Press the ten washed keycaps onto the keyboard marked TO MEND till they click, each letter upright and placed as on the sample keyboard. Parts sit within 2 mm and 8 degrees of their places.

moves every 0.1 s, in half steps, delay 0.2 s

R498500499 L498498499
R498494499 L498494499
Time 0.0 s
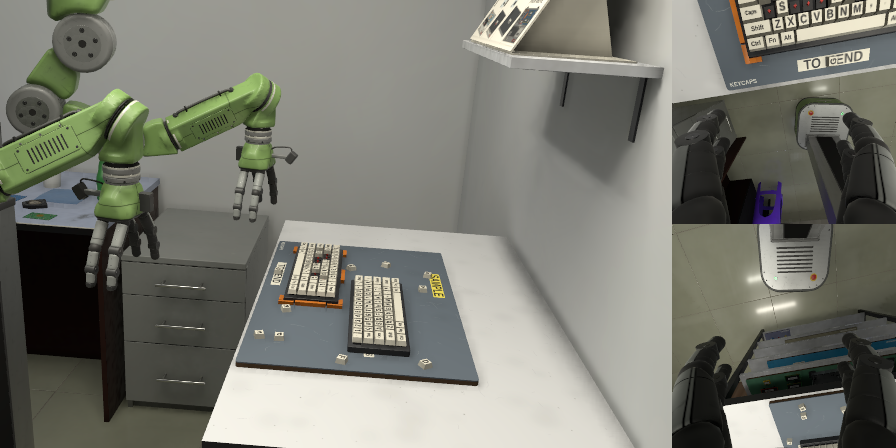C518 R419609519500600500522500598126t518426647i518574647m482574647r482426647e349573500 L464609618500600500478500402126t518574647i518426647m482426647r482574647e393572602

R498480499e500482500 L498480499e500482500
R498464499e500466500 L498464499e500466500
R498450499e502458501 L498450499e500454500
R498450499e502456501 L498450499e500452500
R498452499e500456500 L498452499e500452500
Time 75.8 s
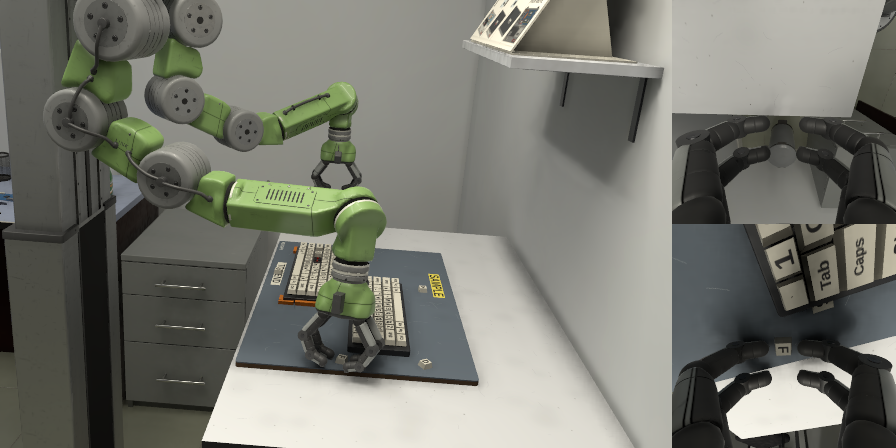C518 R512638496495599485594500466027t518478630i518521630m482522631r482478631e440567518 L509617688500600505400500504028t518522630i518478631m482478631r482522631e449569639

Rt500500501
R498500499t500505501i500495501m500494500r500506500
R498490499t500511501i500490501m500489500r500511500
R499488498t500501500i500498500m500498499r500502499
R499490498t500501498i500497498m500497498r500503498
Rt500501498i500497498m500497498r500502498
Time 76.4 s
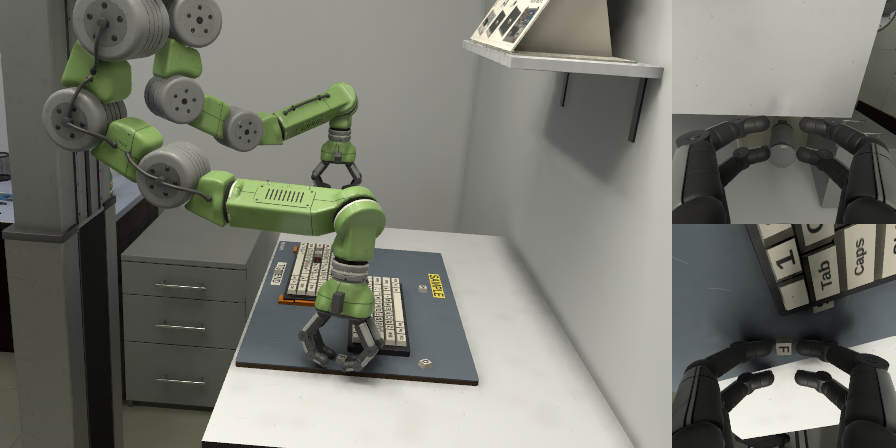C518 R512638496495599485594500466018t518483631i518518631m482517631r482483631e440567518 L509618688500600505400500504028t518522630i518478631m482478631r482522631e449569639

Rt500503501i500496501m500496501r500504501
Rt500503501i500497501 L498498499
Rt500504501i500497501m500498501r500503501
Rt500501499i500498499m500499499r500501499
Rt500501499i500496498m500497498r500503498
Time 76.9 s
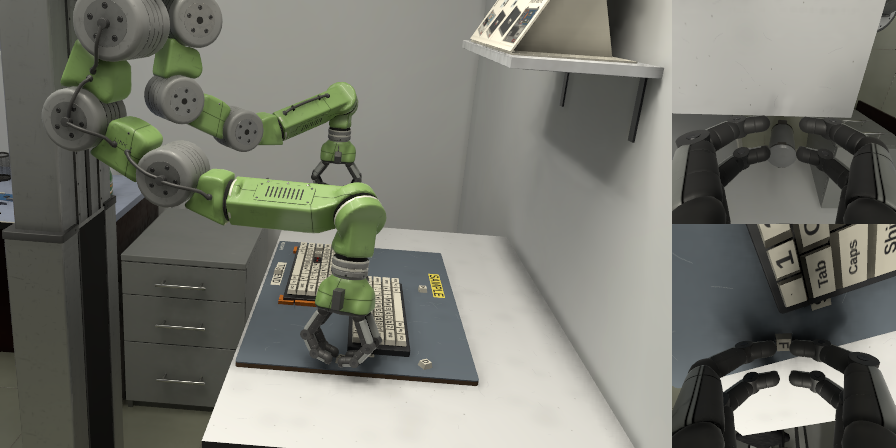C518 R512637495495599485594500466011t518486630i518513630m482512630r482488630e440567518 L509618688500600505400500504028t518522630i518478631m482478631r482522631e449569639

hold
Rt500502499m500497499
Rt500503499
Rr500501500
hold
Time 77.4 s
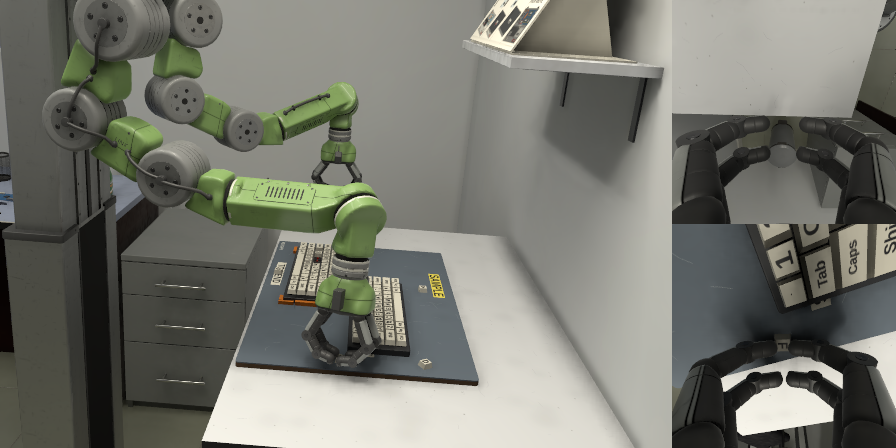C518 R512637495495599485594500466010t518486630i518512630m482509629r482491629e440567518 L509618688500600505400500504028t518522630i518478631m482478631r482522631e449569639

R498492499
R498476499
R498458501
R496446507
R495450530500498500500
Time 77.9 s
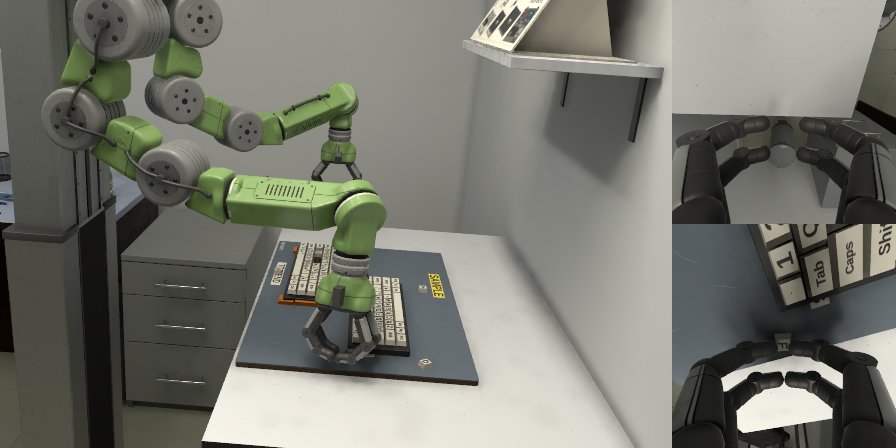C518 R512633495495599485594500466009t518487631i518512630m482508628r482492629e439565519 L509618688500600505400500504028t518522630i518478631m482478631r482522631e449569639

R492468562500494500500
R487486594500492500500
R483496622500490500500
R482500639502488501500
R481500642502486501500
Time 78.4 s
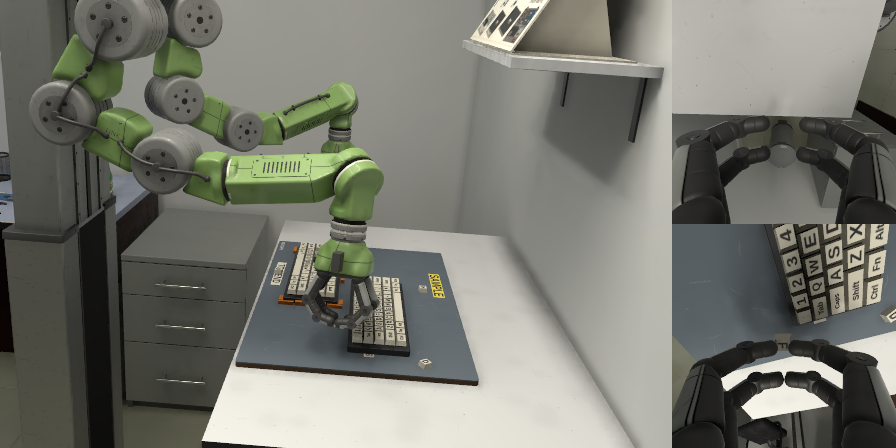C518 R511624508496599484595499469009t518487631i518512630m482508628r482492629e436562521 L509618688500600505400500504028t518522630i518478631m482478631r482522631e449569639

R481500642502488501500
R481502642502488501500
R483500645502488501500
R483500645502488501500
R483500643504488501500
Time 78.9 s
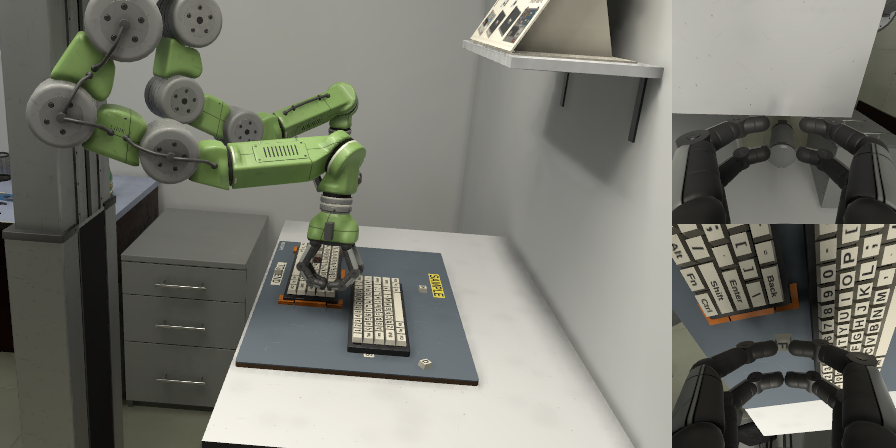C518 R506625546498599483598499481009t518487631i518512630m482508628r482492629e436559528 L509618688500600505400500504028t518522630i518478631m482478631r482522631e449569639

R481500644504486501500
R483500637502488501500
R484498625502490501500
R487498594504492499500
R492498556504494499500
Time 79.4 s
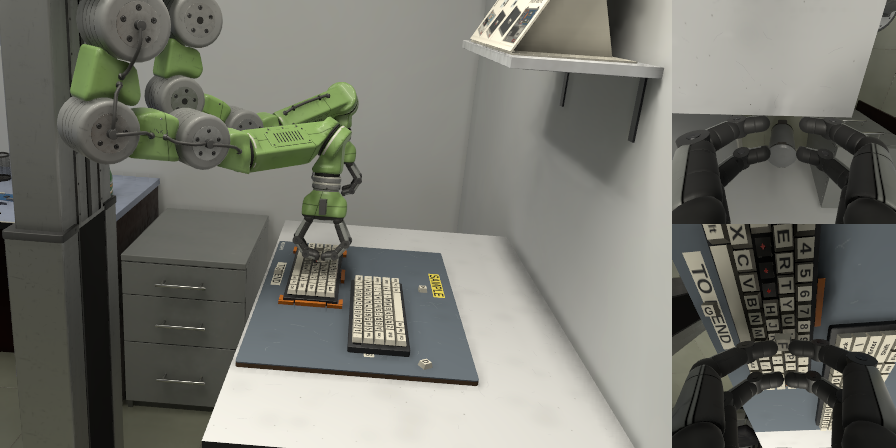C518 R502625587499598482600500493009t518487631i518512630m482508628r482492629e446555548 L509618688500600505400500504028t518522630i518478631m482478631r482522631e449569639

R495506524
R498514506
R499520498
R499520498
R499514498
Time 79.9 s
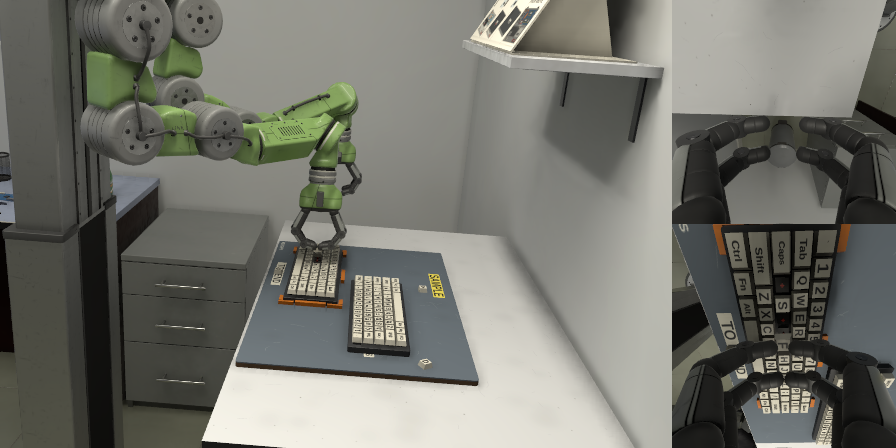C518 R500626598500599484600500496009t518487631i518512630m482508628r482492629e448555552 L509618688500600505400500504028t518522630i518478631m482478631r482522631e448569639

Re502526501 Le503512503
R499500498
Re502522501
Re501518502
hold
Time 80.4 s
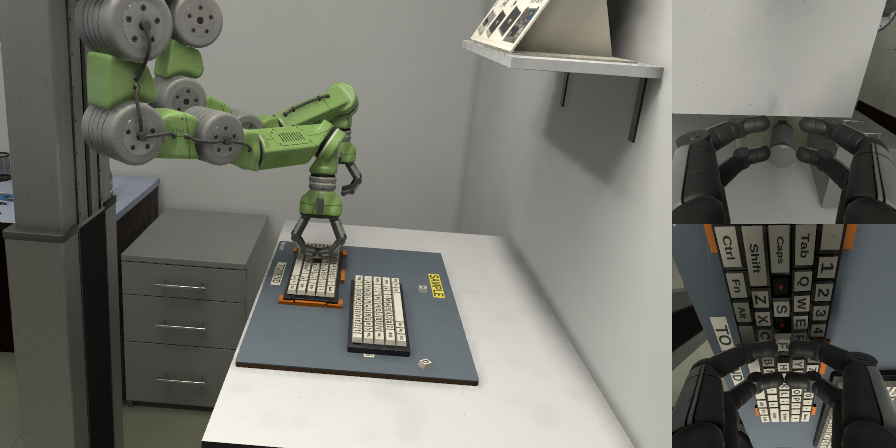C518 R500629598500599484600500496009t518487631i518512630m482508628r482492629e448557552 L509618688500600505400500504028t518522630i518478631m482478631r482522631e449570639

hold
hold
R497500495
R496502493500502500500
R495506494
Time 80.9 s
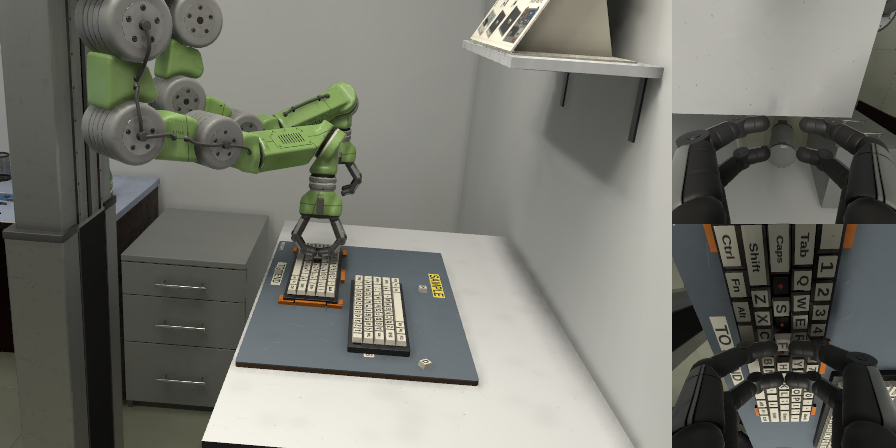C518 R500630598500599484600500496009t518487631i518512630m482508628r482492629e448559552 L509618688500600505400500504028t518522630i518478631m482478631r482522631e449570639

R497508497
R499508498
R498508499
R498504499
hold
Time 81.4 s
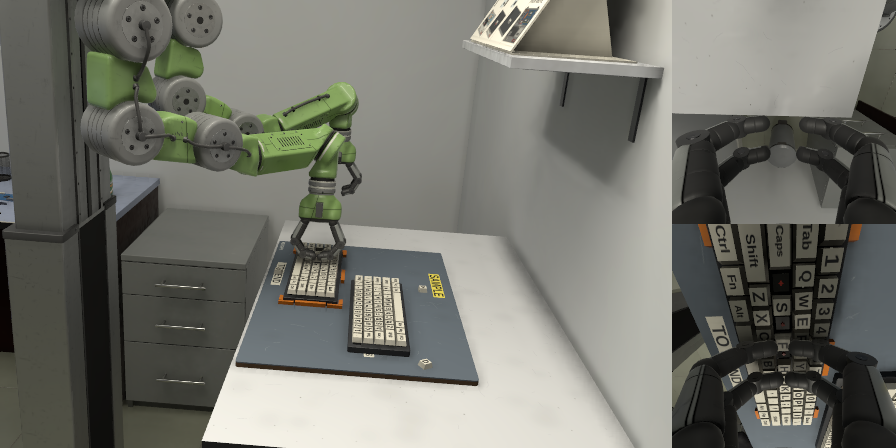C518 R500632597499599484600500495009t518487631i518512630m482508628r482492629e448559551 L509618688500600505400500504028t518522630i518478631m482478631r482522631e449570639

hold
Rt500501499i500498499
R499500498t500501500i500499500
Rt500499500i500501500m500501500r500499500
Rt500498500i500502500m500502500r500498500
R497496497t500497500i500503500m500503500r500497500
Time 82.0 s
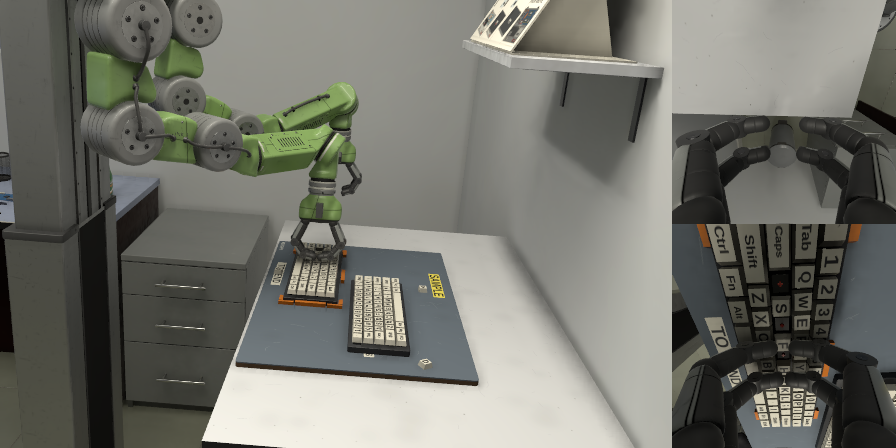C518 R500632597499599484600500495010t518487630i518512630m482508628r482492629e448560551 L509618688500600505400500504028t518522630i518478631m482478631r482522631e449570639

R497494497t500496500i500504500m500504500r500496500
R498494499t500498500i500502500m500505500r500495500
R498496499m500505501r500496501
Rm500504502r500497502
hold
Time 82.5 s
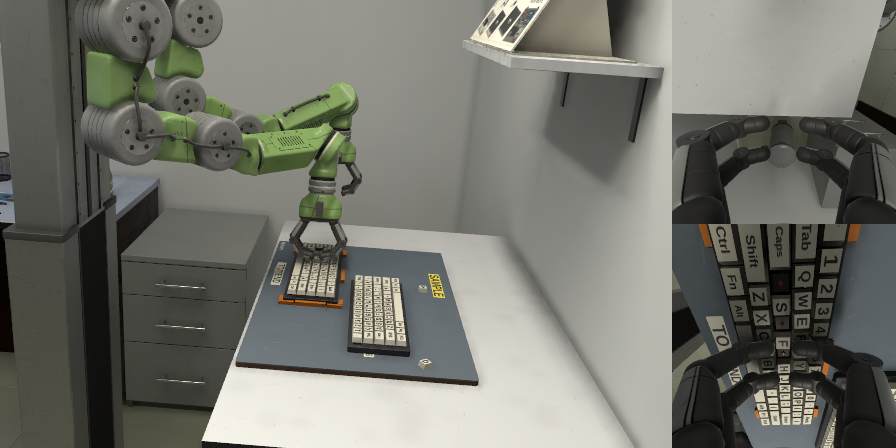C518 R500631597499599484600500495017t518483630i518516630m482514629r482486629e448559551 L509618688500600505400500504028t518522630i518478631m482478631r482522631e449570639

R499498498t500504500i500498500m500499501r500501501
R498496493t500506500i500495500m500496500r500505500
R498496491m500495500r500505500
R498498493t500504500i500495500m500495500r500505500
Rt500503500i500495500m500496500r500505500
Rt500503500i500495500m500495500r500505500
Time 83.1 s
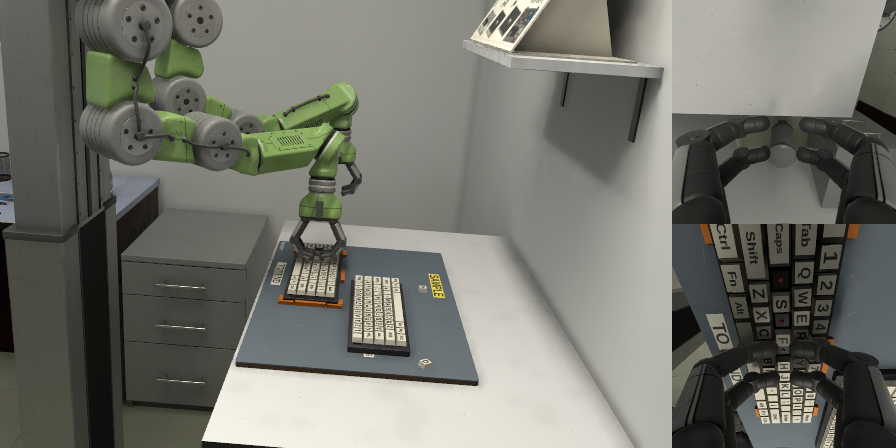C518 R500631596499599484600500495008t518488630i518512630m482512630r482488630e447559551 L509618688500600505400500504028t518522630i518478631m482478631r482522631e449570639

R499500498t500503500i500495500m500495500r500505500
Rt500504500i500496500m500495500
Rt500504500
R496500499t500502499i500496498m500496498r500505498
R496504499i500495497m500496497r500506497
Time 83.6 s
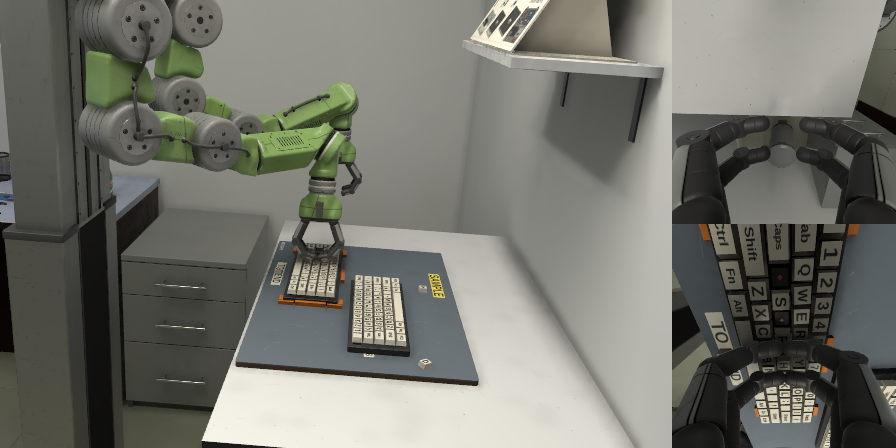C518 R500631596499599484600500495000t518493631i518506631m482507631r482494631e447559551 L509618688500600505400500504028t518522630i518478631m482478631r482522631e449570639

R497512497t500502498
R497520497
R495528494t500506497i500490495m500489494r500512493
R494536492t500511494i500483490m500482488r500518487
R494536492t500512493i500480488m500479485r500520484
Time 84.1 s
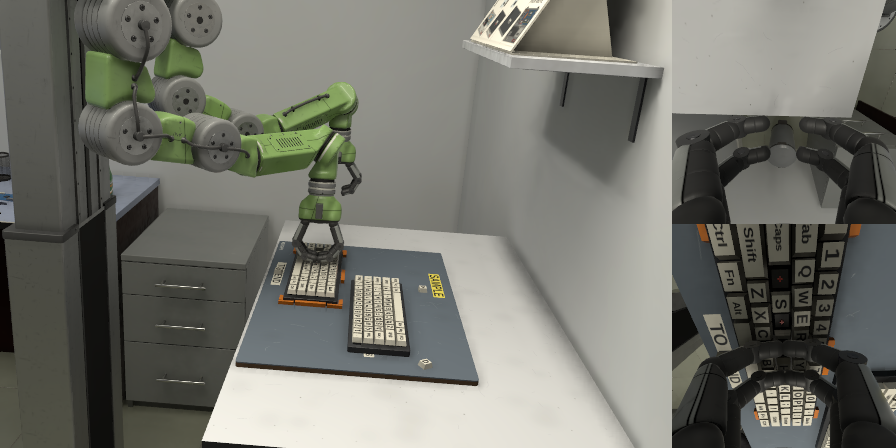C518 R500632596500599485600500495000t518493629i518505629m482507631r482495631e447560550 L509618688500600505400500504028t518522630i518478631m482478631r482522631e449570639

R494534492t500512495i500481490r500520485
hold
R494532492
R494530492t500511495m500481486
R494516492t500505498i500489495m500488491r500512490
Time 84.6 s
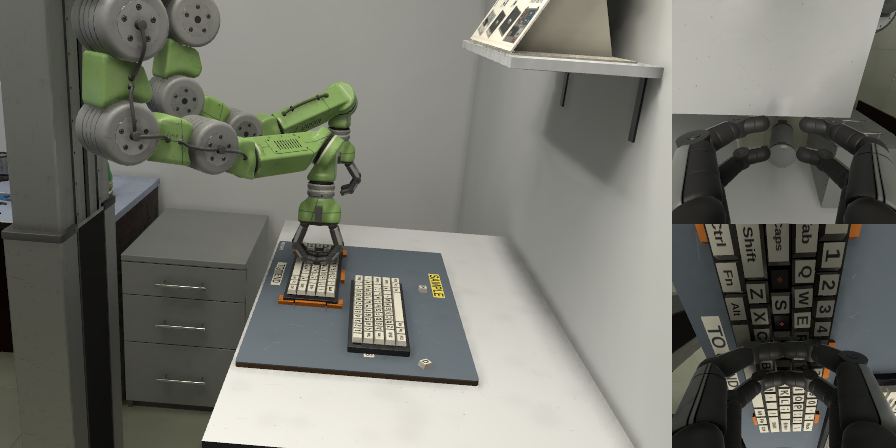C518 R500633596501599487600499496000t518494627i518505627m482505630r482495631e447561550 L509617688500600505400500504028t518522630i518478631m482478631r482522631e449570639

R496498493t500493503i500505501m500504498r500496497
R503476490493494502500t500485504i500516503m500515500r500484500
R516458488496484501500t500485503i500517503m500516501r500484501
R552462480498458499500m500512502
R588480470498432499500
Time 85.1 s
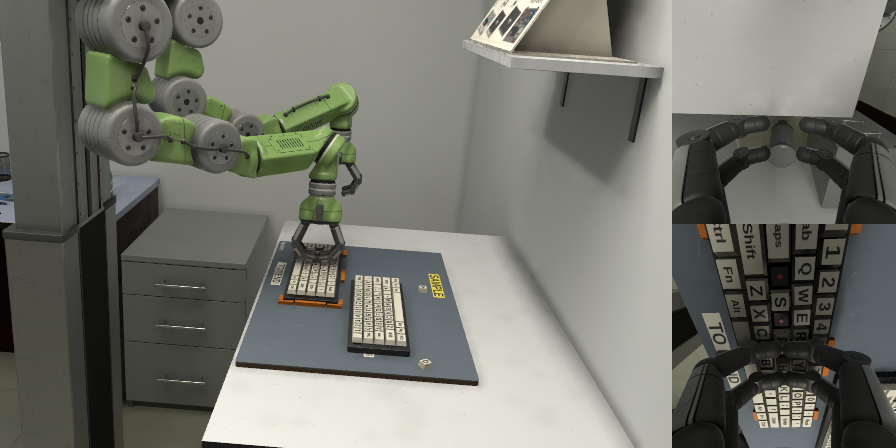C518 R501631596499599485600500497006t518487630i518510628m482510629r482491629e447560550 L510618688500600505400499504028t518522630i518478631m482478631r482522631e449570640

R617492463498412499500
R637496461500400500500r500499500
R643498461501396498500
R642498462501394498500
R631498465501396498500
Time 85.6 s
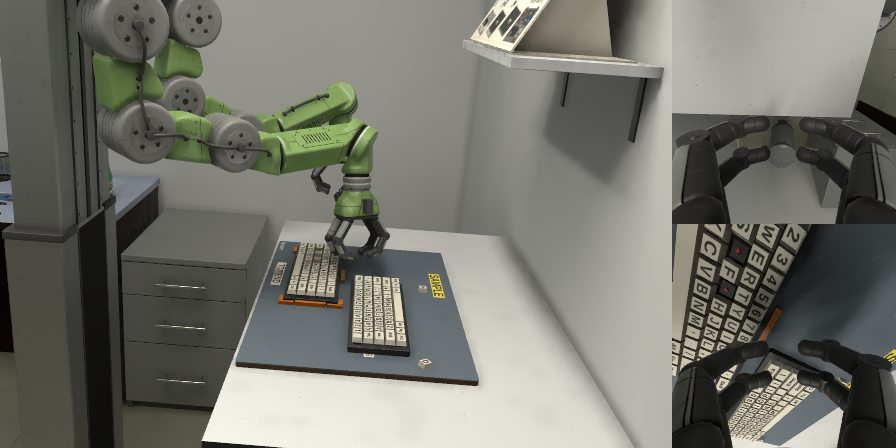C518 R525626588508599487582501557028t518478631i518522631m482522631r482479631e459559551 L509618688500600505400500504028t518522630i518478631m482478631r482522631e449570639

R618496468501404496500
R586502475501430496500
R553508484501456496500
R523522492501478498500
R507532498501492498500
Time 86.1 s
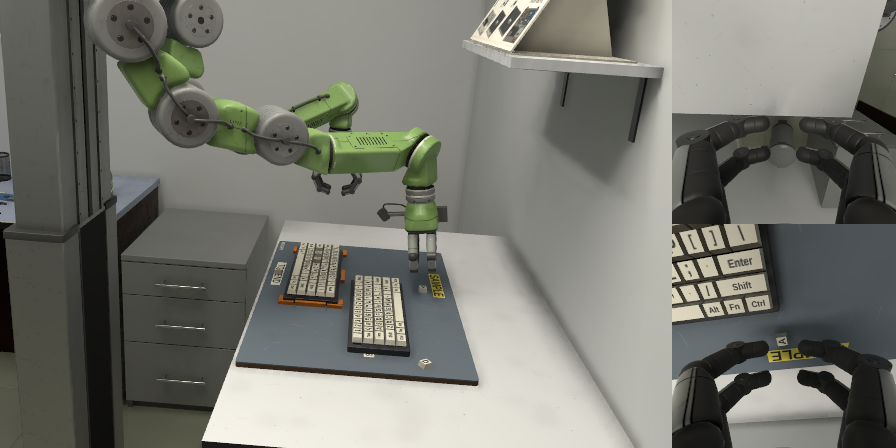C518 R558626581515599498510501599028t518478631i518522631m482522631r482478631e479553550 L509618688500600505400500504028t518522630i518478631m482478631r482522631e449570639

R499532498
R497524497
R497514497
hold
hold
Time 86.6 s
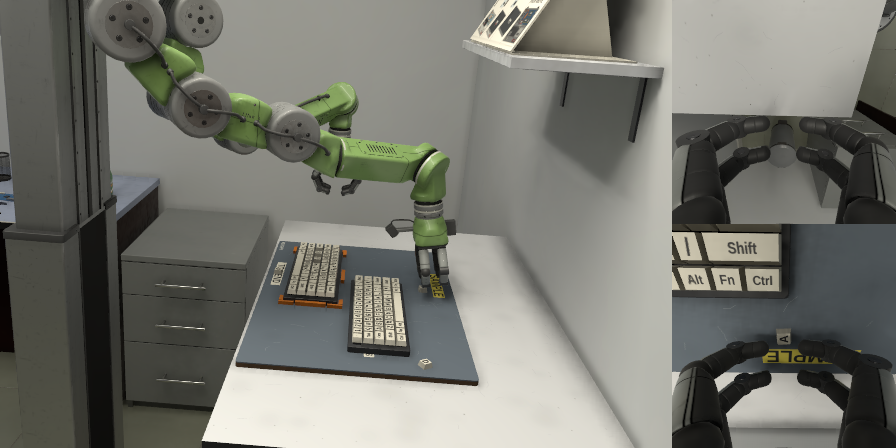C518 R562634580515599499500501600028t518478631i518522631m482522631r482478631e483552550 L509618688500600505400500504028t518522630i518478631m482478631r482522631e449570639

hold
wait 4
R496504499t500506500i500495500m500494500r500506500
R498512499500498500500t500512500i500489500m500489500r500511500
R499510498t500502499i500498499m500497499r500502499
R499504498t500501499i500497498m500497498r500503498
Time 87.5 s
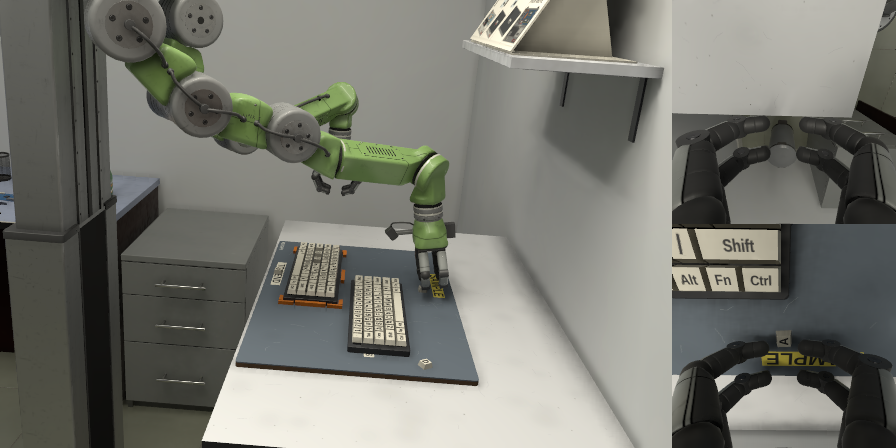C518 R562635580516599499500501600025t518479631i518521631m482521631r482479631e483553550 L509618688500600505400500504028t518522630i518478631m482478631r482522631e449570639

Rt500501500i500496500m500496500r500504500
Rt500502501i500496501m500496501r500504501
Rt500504501i500496501m500497501r500504501
Rt500501500i500499500m500499500r500501500
Rt500502498i500497498m500497498r500503498
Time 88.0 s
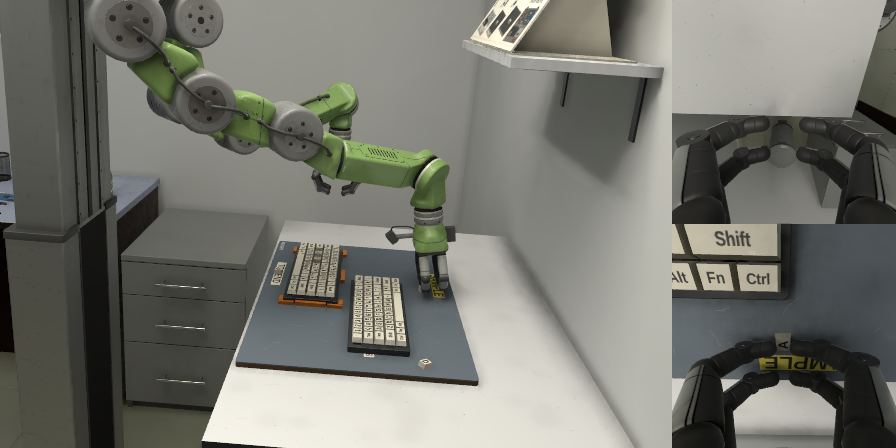C518 R562637580515599499500501600011t518486630i518513630m482512631r482487630e484552550 L509618688500600505400500504028t518522630i518478631m482478631r482522631e449570639

hold
Rt500503499i500496498m500496499r500503499
hold
Rm500499500
hold
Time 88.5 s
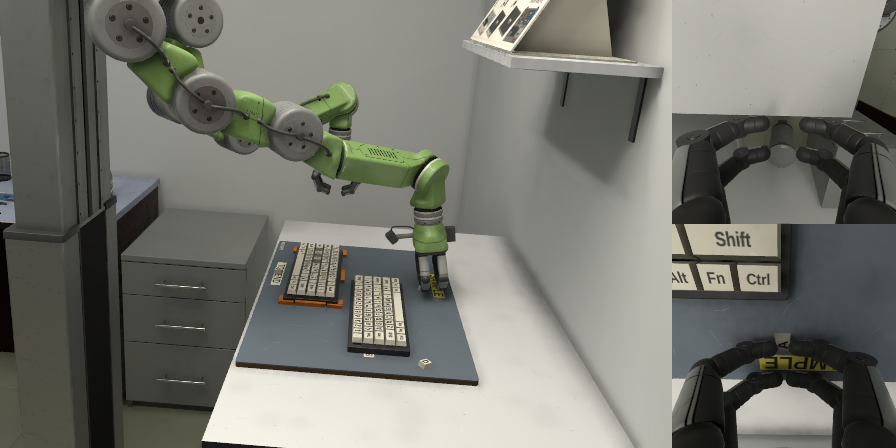C518 R562637580516599499500501600010t518487630i518512630m482509629r482491629e484552550 L509618688500600505400500504028t518522630i518478631m482478631r482522631e449570639

R497496497
R497484497
R496468499
R494452500502498501500
R484446506502492501500
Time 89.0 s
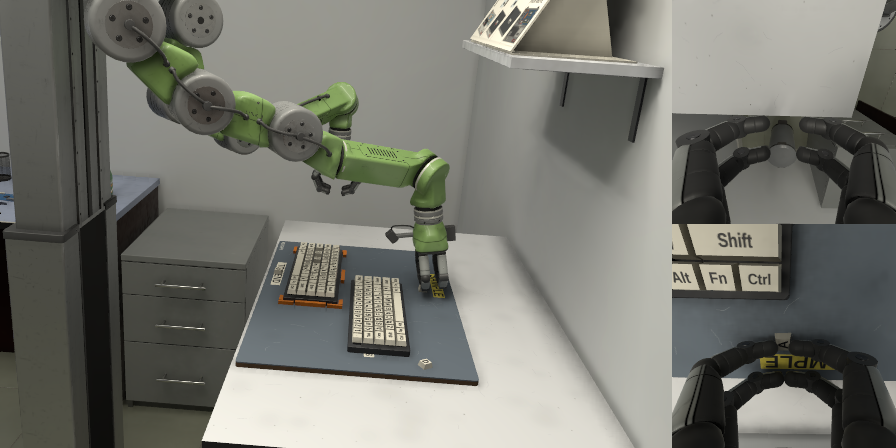C518 R562635580516599499499501600009t518487631i518513631m482508629r482492629e484552550 L509618688500600505400500504028t518522630i518478631m482478631r482522631e449570639

R462456522500474500500
R436474542500454500500e449534504
R406490564500434500500e434546506
R383498578500418500500e427548508
R373500584499410502500e429542508
